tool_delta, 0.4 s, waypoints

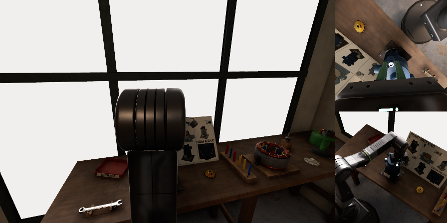R 37 364 571, 0 100 0, -49 0 -87, 21. Base. Camera 1350, 0 30 95, 100 0 0

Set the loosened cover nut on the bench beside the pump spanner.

R500500500501500559479 B500500500
